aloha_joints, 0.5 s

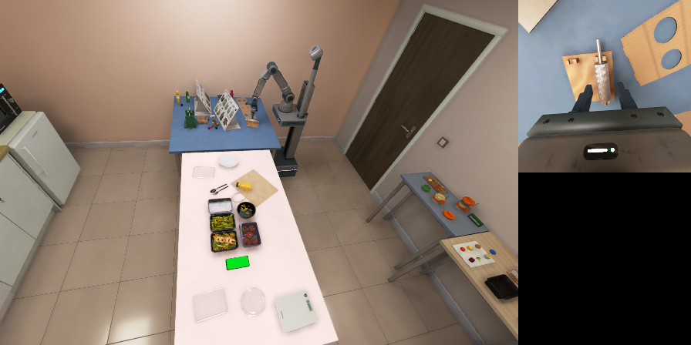R joints -4 34 -6 131 12 16 7, 430 -11 86, -1 0 -100, -33 -94 1, 45. Torso joints 593. Base. Camera 1020 2085 1430, -25 -65 -72, -97 22 13
[-0.065, 0.594, -0.105, 2.286, 0.202, 0.276, 0.116, 0.41, 0.593, 0.000, 0.000, 0.000]

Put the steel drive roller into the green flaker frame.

[-0.050, 0.634, -0.090, 2.279, 0.203, 0.243, 0.103, 0.41, 0.593, 0.000, 0.000, 0.000]
